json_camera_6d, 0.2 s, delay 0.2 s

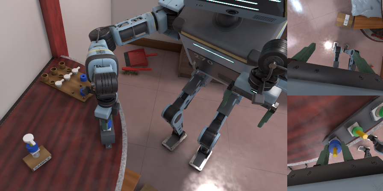R -142 106 887, -9 71 70, 23 -67 70, 33. L 305 52 707, -9 71 70, -77 -49 40, 110. Base. Camera 805, 9 -71 -70
{"right": {"position": [-0.142, 0.106, 0.887], "rotation": [-0.969, -0.226, 0.097, 0.228, -0.672, 0.705], "gripper": 0.033}, "left": {"position": [0.305, 0.052, 0.707], "rotation": [-0.631, 0.508, -0.587, -0.772, -0.493, 0.403], "gripper": 0.110}, "base": [0.000, 0.000, 0.000]}

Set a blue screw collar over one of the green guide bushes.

{"right": {"position": [-0.142, 0.108, 0.888], "rotation": [-0.885, -0.383, 0.266, 0.456, -0.595, 0.661], "gripper": 0.048}, "left": {"position": [0.305, 0.053, 0.707], "rotation": [-0.630, 0.508, -0.587, -0.772, -0.493, 0.402], "gripper": 0.110}, "base": [0.000, 0.000, 0.000]}
